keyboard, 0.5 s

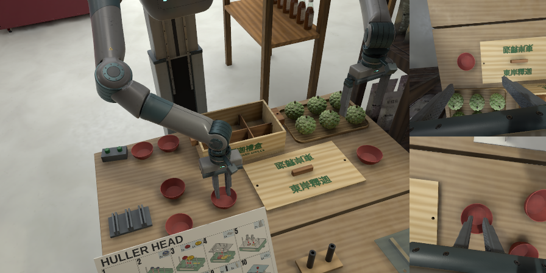R -13 919 757, 0 100 0, -97 0 -26, 26. L 472 744 955, 0 100 0, -93 0 -36, 128. Base. Camera 1692, -5 66 75, 100 8 0

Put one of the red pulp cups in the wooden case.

R> d3 f28
